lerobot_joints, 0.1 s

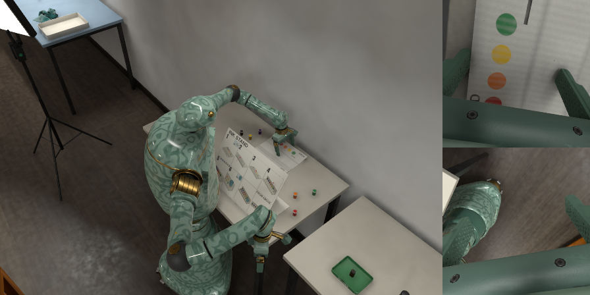R joints 162 83 -136 112 155 -136 78, 352 -449 322, 0 0 -100, 0 -100 0, 110. L joints 56 66 -70 91 95 -69 -5, 483 402 19, 22 -13 -97, -73 -68 -7, 101. Torso joints 368. Base. Camera 323 -1167 1541, -9 71 -70, 99 10 -3
{"right_j1.pos": 162.2, "right_j2.pos": 83.3, "right_j3.pos": -135.9, "right_j4.pos": 111.8, "right_j5.pos": 154.6, "right_j6.pos": -135.6, "right_j7.pos": 78.3, "right_grip.pos": 100, "left_j1.pos": 55.5, "left_j2.pos": 66.2, "left_j3.pos": -69.9, "left_j4.pos": 90.6, "left_j5.pos": 95.4, "left_j6.pos": -68.8, "left_j7.pos": -5.5, "left_grip.pos": 92, "t1.pos": 368.5, "forward.pos": 0.0, "left.pos": 0.0, "turn_left.pos": 0.0}

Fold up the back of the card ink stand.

{"right_j1.pos": 162.0, "right_j2.pos": 82.9, "right_j3.pos": -135.8, "right_j4.pos": 111.7, "right_j5.pos": 154.5, "right_j6.pos": -135.3, "right_j7.pos": 78.2, "right_grip.pos": 100, "left_j1.pos": 53.9, "left_j2.pos": 67.5, "left_j3.pos": -70.9, "left_j4.pos": 95.7, "left_j5.pos": 84.9, "left_j6.pos": -65.6, "left_j7.pos": 1.1, "left_grip.pos": 90, "t1.pos": 367.9, "forward.pos": 0.0, "left.pos": 0.0, "turn_left.pos": 0.0}
